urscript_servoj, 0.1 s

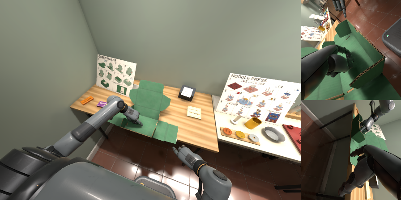R joints -9 65 -61 134 -26 -33 21, 337 -104 837, 50 -10 -86, 36 93 10, 71, tips 17 -13 122, 29 105 124, 6 44 75, -13 40 67. L joints -2 43 -12 112 69 -75 -71, 455 255 819, 18 6 -98, -2 100 5, 0, tips 35 -78 94, 30 -110 121, 6 -40 65, -13 -38 60. Torso joints 700. Head 18 47. Camera 123 25 1454, 65 21 -73, 31 -95 0
servoj([-0.1551, 1.1271, -1.0563, 2.3400, -0.4600, -0.5805, 0.3618]) # right
rq_move(67) # right
set_thumb([0.017, -0.013, 0.122]) # right
set_index([0.029, 0.105, 0.124]) # right
set_middle([0.006, 0.044, 0.075]) # right
set_ring([-0.013, 0.040, 0.067]) # right
servoj([-0.0309, 0.7475, -0.2083, 1.9632, 1.2079, -1.3102, -1.2403]) # left
rq_move(255) # left
set_thumb([0.035, -0.078, 0.094]) # left
set_index([0.030, -0.110, 0.121]) # left
set_middle([0.006, -0.040, 0.065]) # left
set_ring([-0.013, -0.038, 0.060]) # left
set_torso([0.700])
set_head([0.3123, 0.8198])

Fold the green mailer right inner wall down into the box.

servoj([-0.1755, 1.0608, -1.0613, 2.3026, -0.5393, -0.5990, 0.3543]) # right
rq_move(74) # right
set_thumb([0.017, -0.010, 0.123]) # right
set_index([0.029, 0.103, 0.125]) # right
set_ring([-0.013, 0.040, 0.066]) # right
servoj([-0.0275, 0.7476, -0.2416, 1.9598, 1.1547, -1.3011, -1.2220]) # left
set_index([0.030, -0.107, 0.122]) # left
set_middle([0.006, -0.041, 0.065]) # left
set_torso([0.699])
